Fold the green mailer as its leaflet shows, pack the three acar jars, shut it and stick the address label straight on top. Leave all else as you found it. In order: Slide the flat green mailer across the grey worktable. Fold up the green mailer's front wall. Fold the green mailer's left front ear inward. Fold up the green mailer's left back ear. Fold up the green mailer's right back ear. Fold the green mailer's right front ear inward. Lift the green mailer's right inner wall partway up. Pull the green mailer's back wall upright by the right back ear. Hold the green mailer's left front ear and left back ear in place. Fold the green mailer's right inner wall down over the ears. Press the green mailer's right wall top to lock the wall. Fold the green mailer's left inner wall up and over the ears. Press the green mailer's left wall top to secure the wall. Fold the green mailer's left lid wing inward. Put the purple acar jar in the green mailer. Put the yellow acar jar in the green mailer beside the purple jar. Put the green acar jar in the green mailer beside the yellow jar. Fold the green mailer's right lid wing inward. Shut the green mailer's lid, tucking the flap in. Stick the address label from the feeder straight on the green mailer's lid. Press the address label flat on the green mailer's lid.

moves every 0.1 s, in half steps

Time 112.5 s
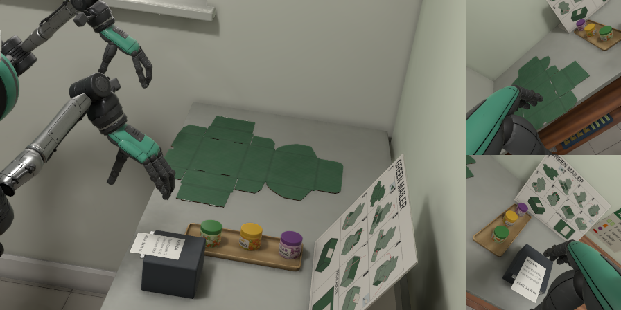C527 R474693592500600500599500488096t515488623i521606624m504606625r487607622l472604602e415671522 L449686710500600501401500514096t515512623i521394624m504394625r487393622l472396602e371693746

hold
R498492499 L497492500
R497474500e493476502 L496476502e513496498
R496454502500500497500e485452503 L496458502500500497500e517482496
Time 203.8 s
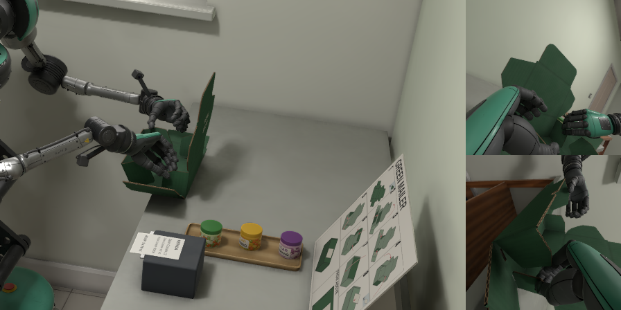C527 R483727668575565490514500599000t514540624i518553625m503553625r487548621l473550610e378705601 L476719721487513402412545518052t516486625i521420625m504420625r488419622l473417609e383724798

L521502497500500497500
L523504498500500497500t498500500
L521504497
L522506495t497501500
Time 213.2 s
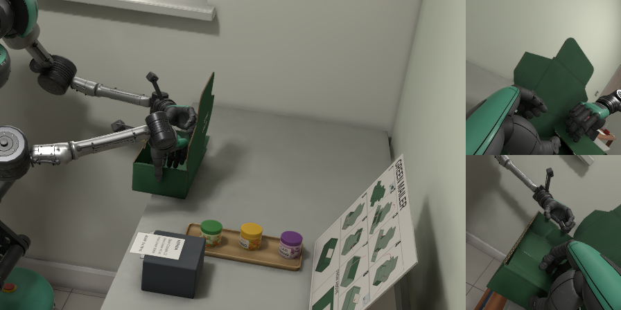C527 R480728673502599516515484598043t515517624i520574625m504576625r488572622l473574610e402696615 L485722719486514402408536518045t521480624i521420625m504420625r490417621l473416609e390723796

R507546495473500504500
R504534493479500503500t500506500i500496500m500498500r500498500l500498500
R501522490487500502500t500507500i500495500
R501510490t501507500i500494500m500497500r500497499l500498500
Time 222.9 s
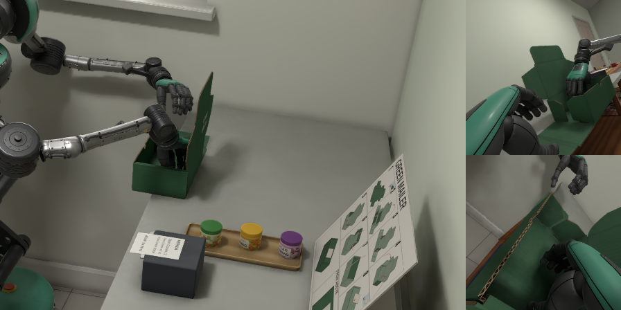C527 R486737684518598497515500599065t515507624i521587625m504587625r487588622l473588609e405696620 L479727754519566427454571553052t515486624i521420625m504420625r487419621l473417609e379715813

R499520502r500502500l500502500 L488514542523502470500
R498522499i499502500l499503499 L489514541522502471500
R498524499 L496512526513500482500
Rt501499500i500503500
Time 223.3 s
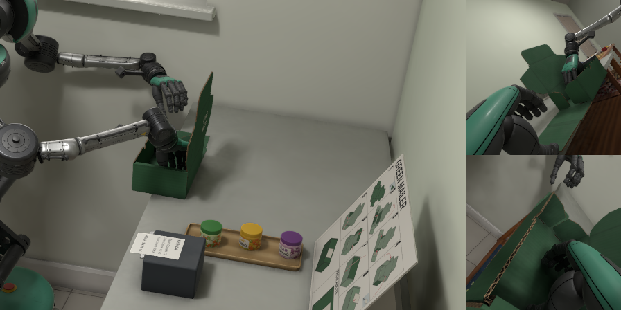C527 R486738684519598499515498599068t514505624i520587625m504589625r487590622l473589609e405697620 L477730763532570437468571563052t515486624i521420625m504420625r487419621l473417609e374715814

Ri501504500 L503504500
hold
Ri502505500 L503500500
Rt502499501i502505501
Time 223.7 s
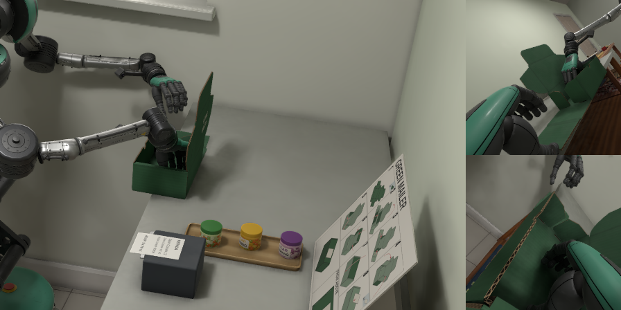C527 R486738684519598499515499599069t514505624i520587625m504589625r487590622l473589609e405697620 L477730763532570437468571563052t515486624i521420625m504420625r487419621l473417609e374715814

Ri502506501
hold
Rt502499500i502507500 L504502498
Le503494505
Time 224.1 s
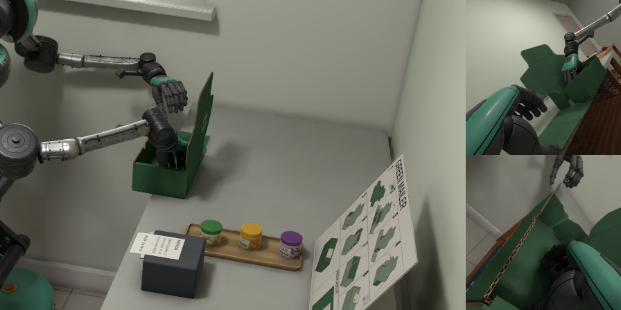C527 R486738684520598499515498599068t514505625i520587626m504589625r487590622l473589609e405697620 L477730762532571437468571563052t515486624i521420625m504420625r487419621l473417609e374715814

Ri502508499
Rt503498500 L504500501
Ri502509499
L504514498
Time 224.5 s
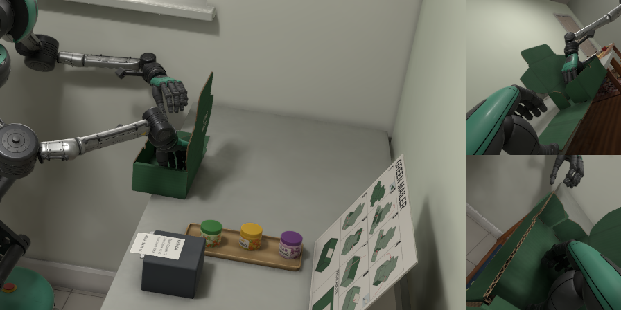C527 R486738684520598498515499599068t515505625i521587626m504589625r487590622l473589609e405697620 L477730762532570437468571563052t515486624i521420625m504420625r487419621l473417609e375714815

L503536497
Rt503497499i502508499 L504550495
L505548494
Rt503497500 L511536491
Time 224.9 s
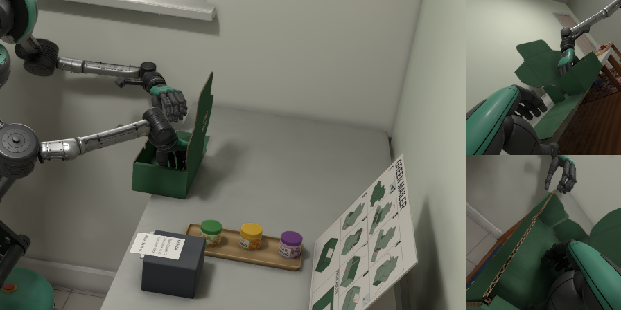C527 R486738684520598498515499599070t515505624i521590625m504589625r487590622l473590609e405697620 L477738761532570437468571563052t515486624i521420625m504420625r487419621l473417609e375717812

L516524482
L523514470
Ri501503500 L529508459
R500522497 L526482459502504501500
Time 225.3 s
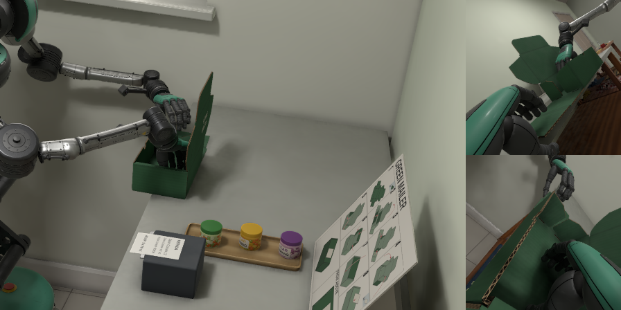C527 R486738684519598498515499599072t515504624i522592625m504589625r487590622l473590609e405697620 L481741756532570436468571563052t515486624i521420625m504420625r487419621l473417609e379719808

Ri501502500 L515446473506512502500
L504420483509518502500e534462528
Ri501501500 L500418484510522503500
Ri500501501 L498424475510522506500
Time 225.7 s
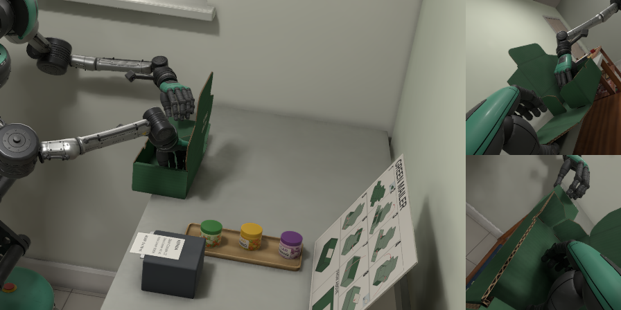C527 R486738684519598498515499599072t515504624i522592625m504589625r487590622l473590609e405697620 L482728751523574437475567570052t515487624i521420625m504420625r487419621l473417609e386713811

Ri500500501 L497426461512524505500
L494430451510524503500
L494438451510524503500
Ri500499500 L494446445510524503500t500498501
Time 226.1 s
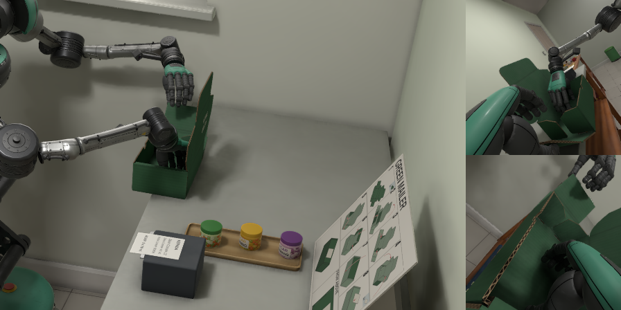C527 R486738684519598499515499599073t515503624i521592626m504589625r487590622l473590609e405697620 L480714742511580441486560578053t515488624i521420625m504420625r487419621l473417609e396707811

L493452434512524502500
Rt502501500 L491458424510524501500
Ri501499500 L491468421510524501500t500497500
Rt502502501i501498501 L491478424510522501500
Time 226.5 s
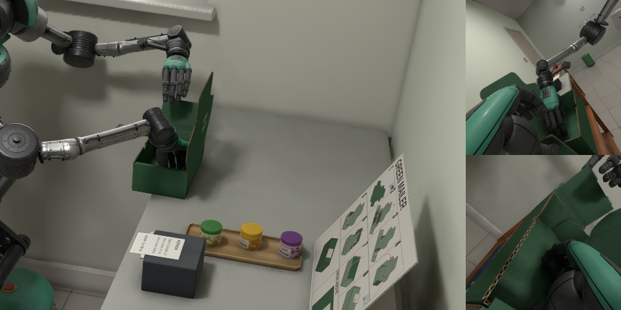C527 R486738684519598498515499599073t516502624i521591625m504589625r487590622l472590609e405697620 L477705728501584446500554584053t515488625i521420625m504420625r487419621l473417609e407703804

L491486430510520501500
Rt502503501 L493492447507514501500e530486473
Rt501502500i500499500 L498496472t501498499
Rt500508500i500497500m500498500 L506504515497496500500
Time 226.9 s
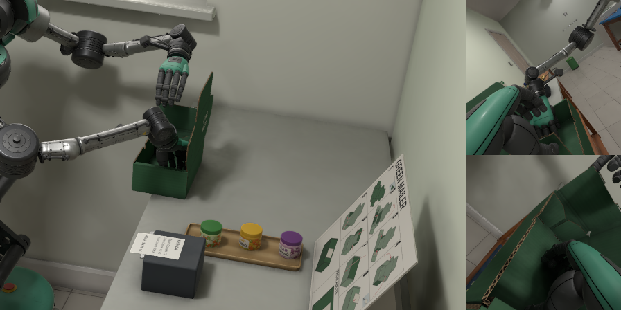C527 R486738684519598498515499599073t516503625i521591626m504589625r487590622l472590609e405697620 L475703718495587452508549587052t515486625i521420625m504420625r487419621l473417609e414701798

Rt500516500i500493500m500496500 L515512560492484501500
Rt500520500i500490501m500496500 L519518589487476500500
Rt501517500i500490501m500498500 L519520592486472498500
Rt501510500i500491500m500501500 L517520582484470500500
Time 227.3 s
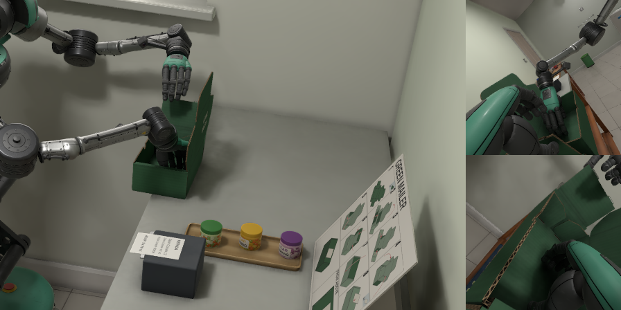C527 R486738685519598498515499599062t513511625i521591626m504585625r487590622l472590609e405697620 L478705732503583445496556583051t515485624i521420625m504420625r487419621l473417609e405704807

Rt502502500i500494500m500502500 L516520568483470499500t500501500
Rt502499500i500495500m500502500 L515518563484470497500
Rt502496500i500497500m500502500 L514512561484472497500e447508531
Rt502496500i500498500 L512504563487476497500
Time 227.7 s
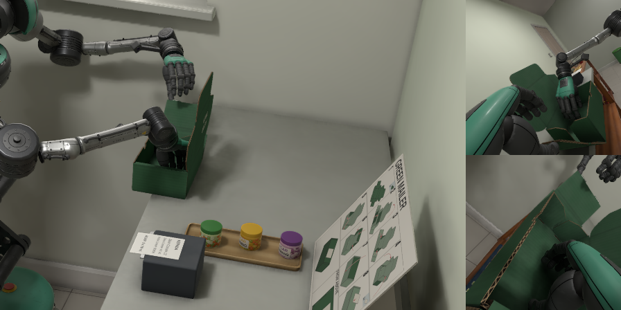C527 R486738685519598498515499599061t513512624i520589625m504587625r487590622l472590609e405697620 L481708746517576437480565573051t515486624i521420625m504420625r487419621l473417609e393707814

Rt502495500 L514500561490478497500
Rt502495500m500501500 L511496546493484499500
Rt502494500i501499500 L506500524
hold
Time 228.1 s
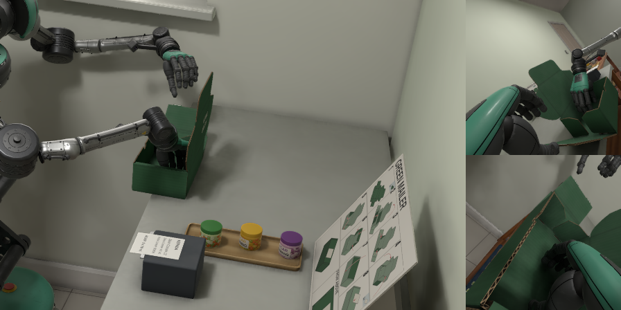C527 R486738685519598498515499599062t513512624i520589625m504588625r487590622l472590609e405697620 L483707756526572435473570567051t515486624i521420625m504420625r487419621l473417609e387707817

hold
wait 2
Ri500500501
L504502495
hold
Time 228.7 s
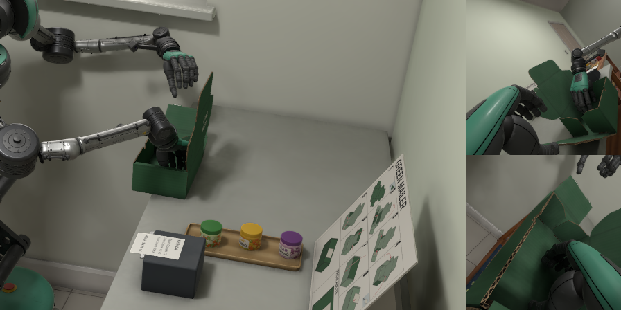C527 R486738685519598498515499599064t513511624i520590625m504589625r487590622l472590609e405697620 L483707755525572435474569567051t515486624i521420625m504420625r487419621l473417609e387707817

hold
hold
Rt502495500
Le500518484
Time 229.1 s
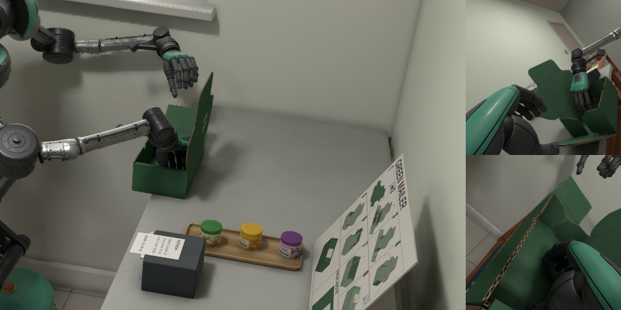C527 R486738685519598499515499599067t514508624i520590625m504589625r487590622l472590609e405697620 L483707755525572435474569567051t515486624i521420625m504420625r487419621l473417609e387707817

Le503536466
Le506544453
L503502500e509544450
Le511540447
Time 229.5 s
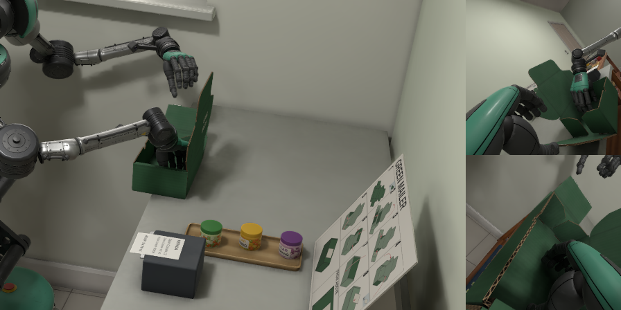C527 R486738685519598499515498599069t514506624i520590625m504589625r487590622l472590609e405697620 L483707755525572435474570567051t515486624i521420625m504420625r487419621l473417609e388715808

Le509528458
L503502500
hold
hold
hold
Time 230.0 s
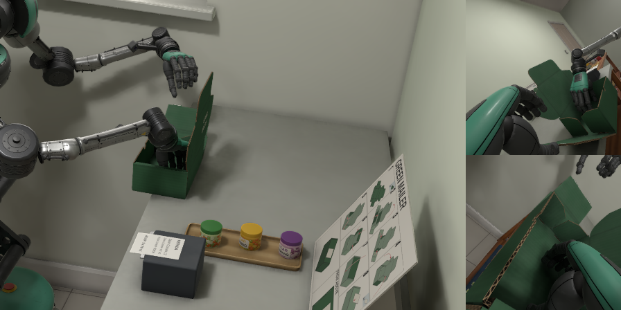C527 R486738685519598499515498599069t514506624i520590625m504589625r487590622l472590609e405697620 L482707755525572435474569567051t515486624i521420625m504420625r487419621l473417609e390719803

L513522519512498505500i500501500
L523542538525494511500t500499500r500501500l500501500
L525550548531494513500m500501500
L523548543528494513500
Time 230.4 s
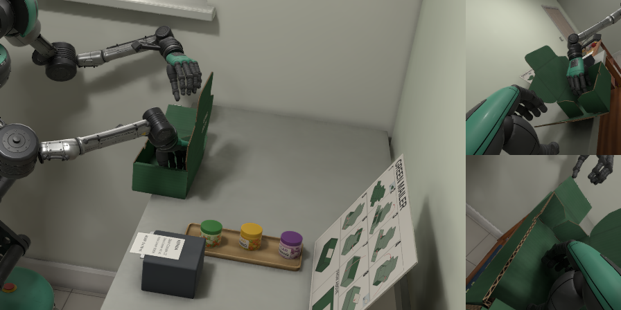C527 R486738685519598499515498599069t514506624i520590625m504589625r487590622l472590609e405697620 L485714762523581447468558575050t515486624i521420625m504420625r487420622l473418609e391715806

L520544532521496510500
L516538519516502506500
L511536499509512502500
L510530482504520501500
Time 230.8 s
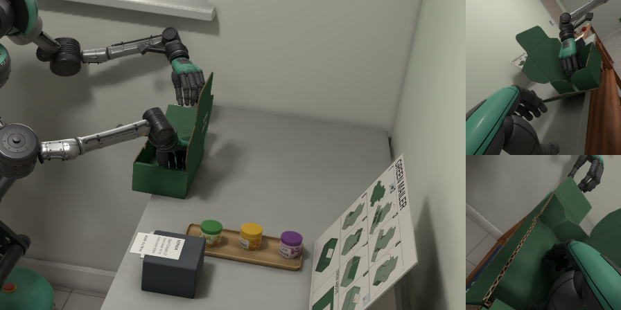C527 R486738685519598499515498599069t514506624i520590625m504589625r487590622l472590609e405697620 L488723767518588456467547582050t515485624i521420625m504421625r487420622l473418609e394712807

L509522468500524500500
L508508462500526500500
L505488457499528502500
L506468450497528500500
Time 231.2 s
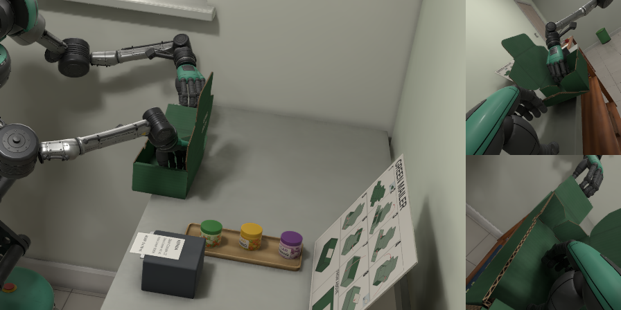C527 R486738685519598499515498599069t514505624i520590625m504589625r487590622l472590609e405697620 L489724760510588453483548586049t515485624i520421625m504422625r487420622l473418609e403710802

L505466439502532501500m500499500
L506466431507534501500m500499500
L506470431510532501500m500499500
L504478430508528499500t500501500
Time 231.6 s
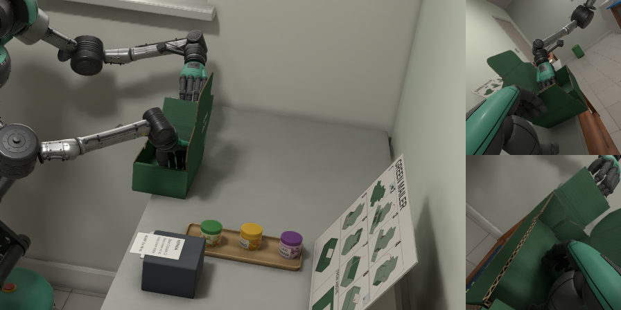C527 R486738685519598499515498599069t514506624i520590625m504589625r487590622l472590609e405697620 L489717747499589455503545589049t515485624i521421625m504421625r487420622l473418609e414704795

L501488428506522500500m500499500
L496500424503514500500
L495510425502506501500
L495514428
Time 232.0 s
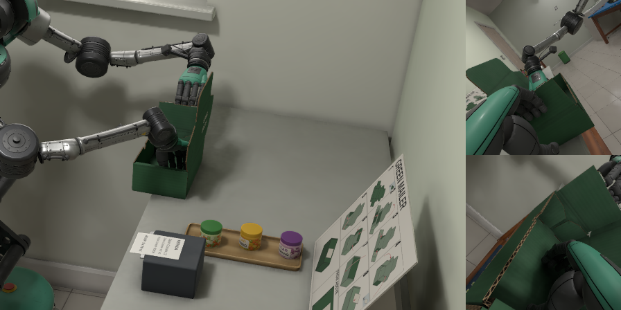C527 R486738685519598499515498599069t514506624i520590625m504589625r487590622l472590609e405697620 L487716732494591458513542590050t515486624i521421625m504420625r487420622l473418609e418703787

L496522436
L498532446r500502500l500501500
L502542452508500499500t500495500i500501500m500501500
L505548457521500497500t500490499i500503500m500502500r500503500l500503500
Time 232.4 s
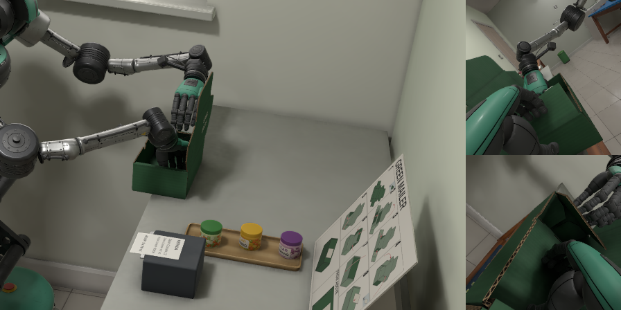C527 R486738685519598499515498599069t514505624i520590625m504589625r487590622l472590609e405697620 L486721721494592460513540591048t515485624i521423625m504422625r487421622l473419609e418705782

L506540465529500496500t501483498i500507500m500504500l500502500
L504532477532500496500t501481497i500510499m500506500
L503518487523500498500t499504501i500497500m500500501
Lt499506501
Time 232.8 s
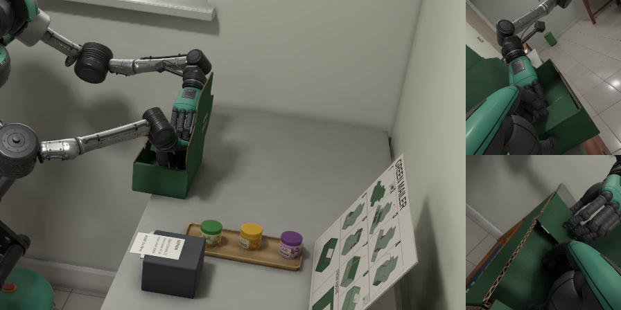C527 R486738685520598499515498599069t514505624i520590625m504588625r487590622l472590609e405697620 L487726717497598479514522597036t515479624i521429625m504426625r487423622l472421609e420703779

Lt499506501i500493501m500497501
L503506497500500500500i500498501m500498501
L503504500
Lt500499500i500501500
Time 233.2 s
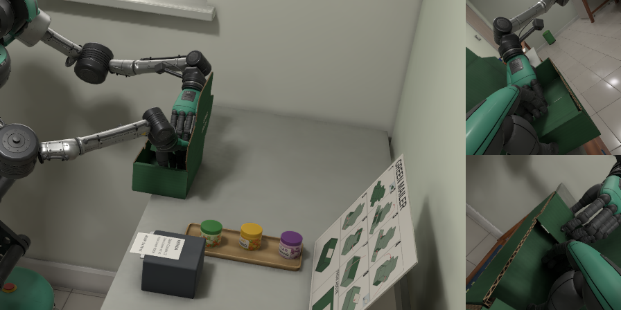C527 R486738685519598499515498599069t514506624i520590625m504589625r487590622l472590609e405697620 L486727716497598480515521597048t514486625i521423626m504423626r487423622l472421609e420704779

L504508501503498500500i500504500r500503500l500503500
L506524502514500499500t501491499i500505499m500503499r500506500l500506500
L506540502525500498500t501491499
L506544505528500498500t501492499i500504499m500504499r500504500l500504500
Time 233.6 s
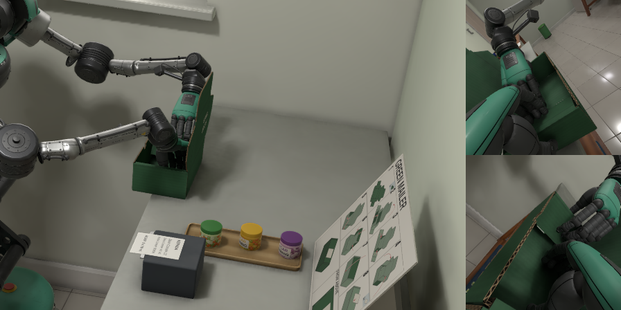C527 R486738685519598499515498599069t514506624i520590625m504589625r487590622l472590609e405697620 L487731717499599488515512598040t515481624i521427625m504425625r487428622l472426609e421703778

L505536507523500498500t500494499i500504500r500501500l500503500
L505524507514500499500i500504500m500502500r500501500
L504512508t500496499m500502500l500503500
L505506510503500500500t500496499i500504499m500503500
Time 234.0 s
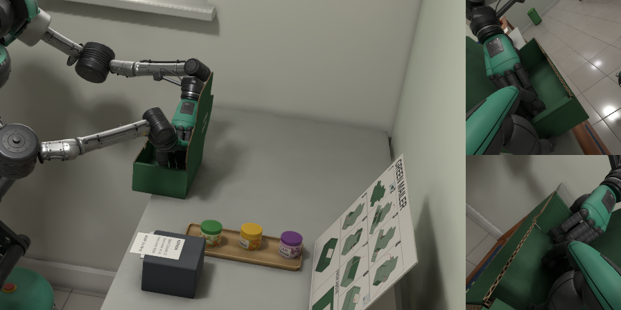C527 R486738685519598499515498599069t514506624i520590625m504589625r487590622l472590609e405697620 L487736718500600499515501599031t515475623i521429625m504427625r487429622l472429609e421703778

L505504510t500495500r500501500l500502500
L505502510t500495500i500505500m500503500
L504500511t500495499i500506499l500502500
L505500510t500494499i500508499m500505499r500502500l500503500
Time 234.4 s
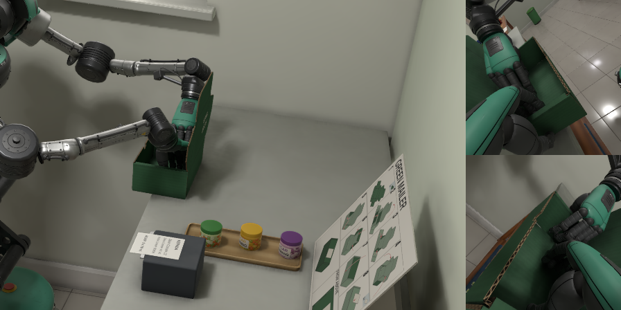C527 R486738684519598499515498599069t514506624i520591625m504589625r487590622l472590609e405697620 L487736720500600500515500599025t516469623i521430625m504429625r487429622l472432609e421702778

L505500507t500494498i499509498m500506499
Lt501494499i499510498r500503499
L503500505t501493498i499511498m500507499l500502500
Lt501492498i500512498m500507498
Lt501490497i500513497m500508498
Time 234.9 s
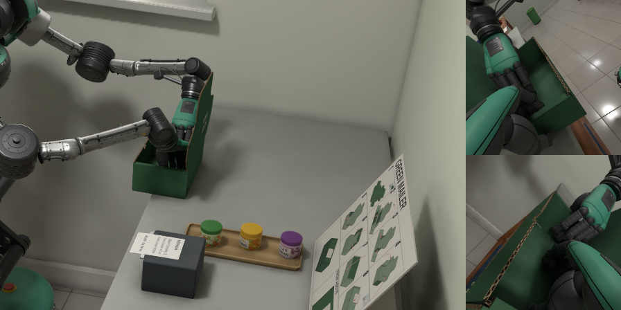C527 R486738684519598499515499599069t514506624i520591625m504589625r487590622l472590609e405697620 L487736720500600500515500599022t516467623i521430626m504430626r487430621l472434609e421702778

Lt501488497
Lt501487496i499513497l501502500
Lt501486495i499514496
Lt501486495m500508497
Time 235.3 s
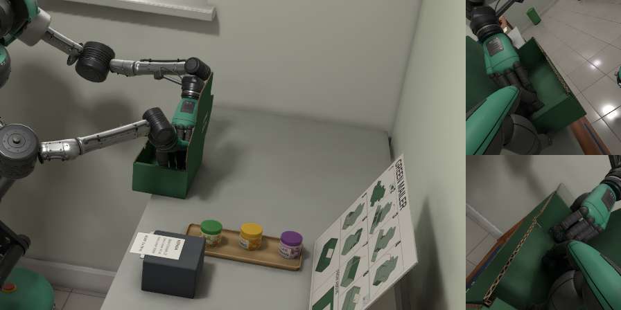C527 R486738684519598499515499599069t514506624i520591625m504589625r487590622l472590609e405697620 L487736720500600500515500599021t515467623i521431626m504430626r487430621l472435610e421702778

Lt502485494i500515496m500509497r500502500
Lt502484494i500516496
Lt502483493m501509497r500503500l500502499
hold
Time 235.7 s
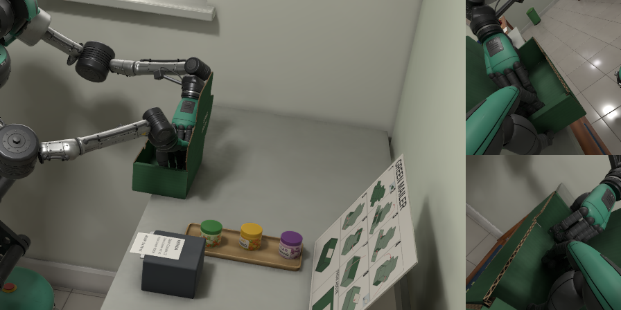C527 R486738684519598499515499599069t514506624i520591625m504589625r487590622l472590609e405697620 L487736720500600500515500599020t515466623i521431626m504430626r487431622l472435609e421702778

Lt502481493i499517495m501510497r501504499
Lt502480492i499518495
hold
Lt503476490i499520494m500511496
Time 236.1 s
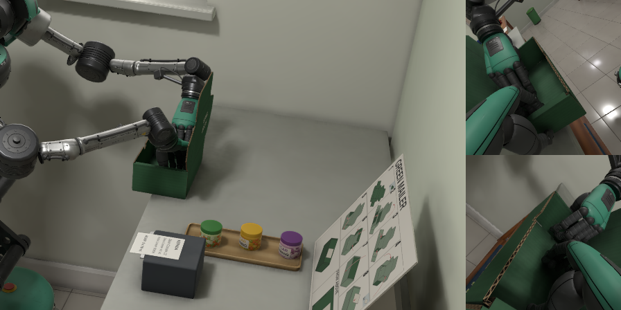C527 R486738685519598499515498599069t514506624i520591625m504589625r487590622l472590609e405697620 L487736720500600500515500599017t516465622i521434625m504433625r488433621l472436609e421702779

hold
Lt503477490m500510497r500502500l500501500
hold
Lt503478490i500515495m500507498r500502500
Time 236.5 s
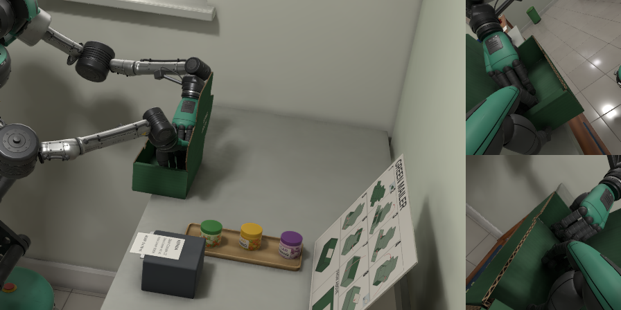C527 R486738685519598499515498599069t514505624i520590625m504589625r487590622l472590609e405697620 L488736721500600500514500599004t516460621i520441624m504440623r488435621l472437609e421702779

Lm500505499r500502500
Lt503479490r500502500
Lt503477490i500514495m500506499r500502500l500501500
Lm500506498r500502500
Lt503476489i499515494m500507497r500502500
hold
Lr500502499
hold
L503506497
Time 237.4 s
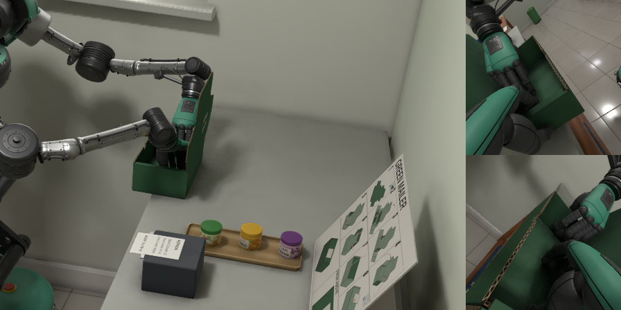C527 R486738685519598499515498599069t514505624i520590625m504589625r487590622l472590609e405697620 L488736721500600500515500599004t515460622i521441625m504441624r488439620l472438609e421702779

L503516497t502478490i499514495m501506498r500501500
L503518497t502480491
Lt502482492i500512496m500505499
L504516495t501492497i500505498m500502499
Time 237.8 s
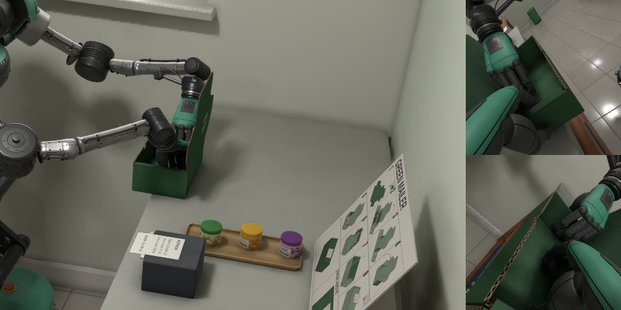C527 R486738685520598499515498599069t514505624i520590625m504589625r487590622l472590609e405697620 L488736721501600500515500599004t515460622i520442625m504441624r488439621l472438609e421702779

Lt500499500i500500499m499500500r500500499
L503514497t500501500i500499500m500499500r500499500l500499500
L503508497i500498500m500498500r500497500l500498500
Lt500500499i500498500m500498499l500498500
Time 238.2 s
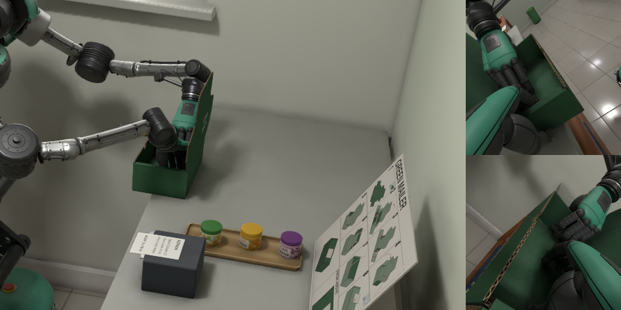C527 R486738685519598499515498599069t514505624i520590625m504589625r487590622l472590609e405697620 L488738721500600500515500599008t515463623i521440625m504440624r488438620l472437609e421703779

L501500498m500498500r500500501
L501476498m500499500r500501500l500499500
L503444500m500501500
L504424498m500501500
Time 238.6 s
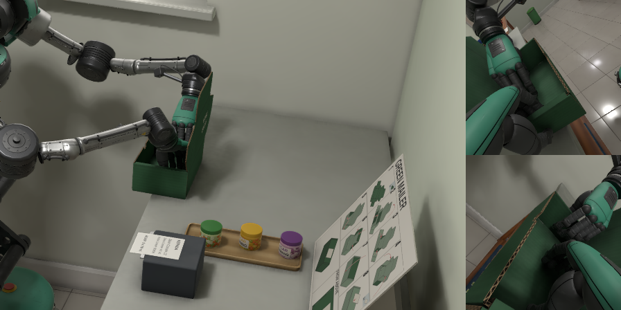C527 R486738685519598499515498599069t514505624i520590625m504589625r487590622l472590609e405697620 L487732721500600500515500599010t515464622i521439624m504438624r488438621l473435609e422701779

L504424498
L502436501t501498499
L502448504t500503501i500498501m500499501r500498501
L505468504t500506502m500498501r500502501l500503501
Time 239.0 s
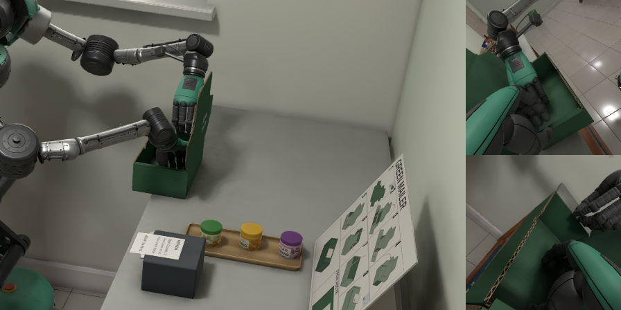C527 R486738685519598499515498599069t514506624i520590625m504589625r487590622l472590609e405697620 L487718721500600500515500599010t516464622i521438625m504439624r488438621l473435609e424697779

Lt500498500i500502499m500501500r500504501l500505501
L504502495t500501501i500503500m500503500r500502500l500502500
Lt500499501i500503500m500504500r500505500l500506500
Lt500500502i500502501m500504501r500505500l500506500
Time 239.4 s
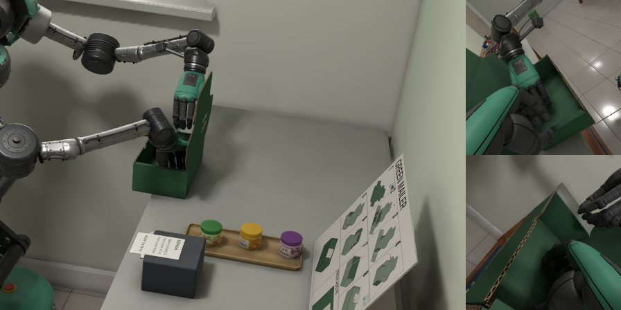C527 R486738685519598499515498599069t514506624i520590625m504589625r487590622l472590609e405697620 L488717721500600500515500599011t515466624i521440625m504441625r488441621l472440609e425696779

Lt500498500i500504500m500504500
Lt500496500i500504500m500505500r500505500l500505500
Lt500495500i500505500m500505500
Li500505500m500505500
